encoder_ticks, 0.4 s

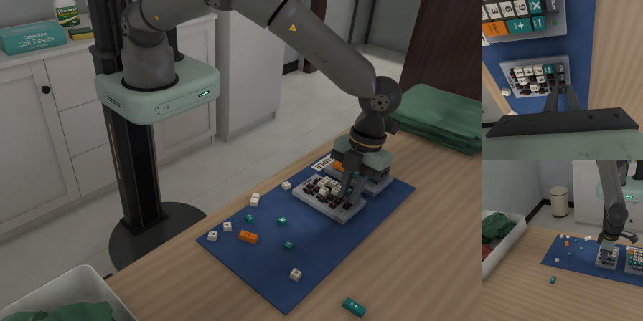R joints 7 61 27 68 -37 61 -62, 690 57 61, 0 -14 -99, 100 -1 0, 16. Torso joints 522. Base. Camera 978 -572 596, -57 59 -57, 70 71 2
2125,2742,2360,2820,1629,2742,1346,16,522,0,0,2048

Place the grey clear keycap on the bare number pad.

2125,2744,2360,2820,1628,2741,1341,7,521,0,0,2048
